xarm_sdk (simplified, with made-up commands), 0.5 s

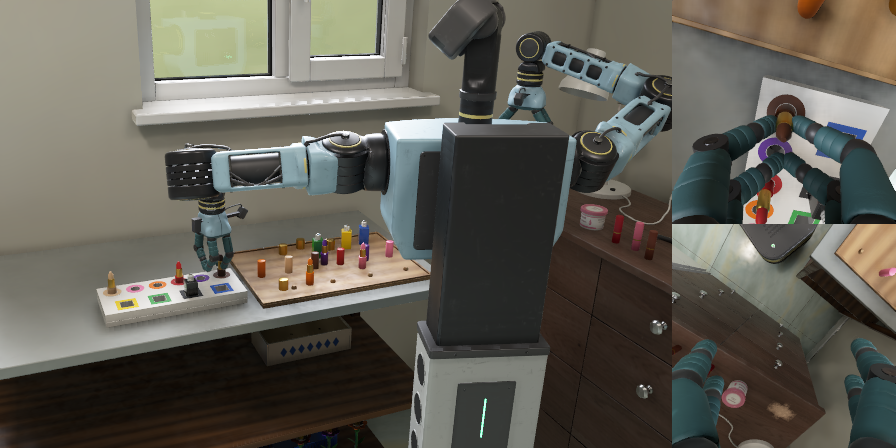R 422 -239 1121, 0 0 -100, 57 82 0, 112, tips 19 -66 131, 19 66 131, -19 66 131, -19 -66 131. L 353 495 843, 0 0 -100, -85 -53 0, 8, tips 19 12 130, 19 -12 131, -19 -5 129, -19 5 129. Base. Camera -1201 407 1552, 92 -12 -36, -11 -99 3
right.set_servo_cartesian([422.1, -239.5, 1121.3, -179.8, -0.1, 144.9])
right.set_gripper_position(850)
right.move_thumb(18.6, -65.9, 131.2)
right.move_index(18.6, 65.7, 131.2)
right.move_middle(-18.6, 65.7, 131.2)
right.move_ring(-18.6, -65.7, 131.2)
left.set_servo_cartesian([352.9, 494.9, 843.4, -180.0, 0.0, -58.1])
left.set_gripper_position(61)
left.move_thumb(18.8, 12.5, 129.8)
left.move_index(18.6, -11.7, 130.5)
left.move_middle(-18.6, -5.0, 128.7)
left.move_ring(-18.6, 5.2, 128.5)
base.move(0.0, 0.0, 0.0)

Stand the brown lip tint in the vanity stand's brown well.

right.set_servo_cartesian([422.0, -239.7, 1121.3, -179.8, -0.1, 144.9])
left.set_servo_cartesian([352.4, 494.4, 840.4, -179.9, -0.1, -58.1])
left.set_gripper_position(0)
left.move_thumb(18.8, 11.6, 129.9)
left.move_index(18.6, -12.5, 130.4)
left.move_middle(-18.6, -5.0, 129.7)
left.move_ring(-18.6, 5.2, 129.5)
base.move(-0.1, 0.1, 0.0)
